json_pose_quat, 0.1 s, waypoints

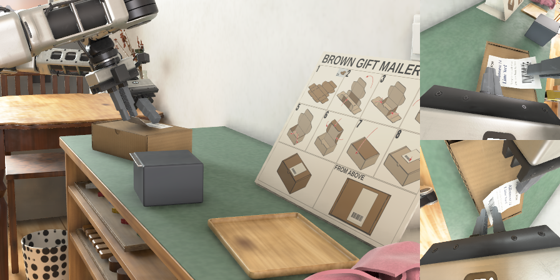R 460 -9 104, 31 -22 -92, 95 13 29, 12. L 550 20 83, 11 -82 -56, -99 -13 -1, 0. Base. Camera -270 -1285 340, 59 78 -20, 80 -60 1
{"right": {"position": [0.460, -0.009, 0.104], "rotation": [0.193, 0.660, 0.726, 0.024], "gripper": 0.012}, "left": {"position": [0.550, 0.020, 0.083], "rotation": [0.306, 0.664, -0.583, 0.354], "gripper": 0.000}, "base": [0.000, 0.000, 0.000]}

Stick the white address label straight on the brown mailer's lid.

{"right": {"position": [0.442, -0.012, 0.097], "rotation": [0.170, 0.658, 0.733, -0.008]}, "left": {"position": [0.549, 0.021, 0.077], "rotation": [0.303, 0.667, -0.584, 0.349], "gripper": 0.001}}
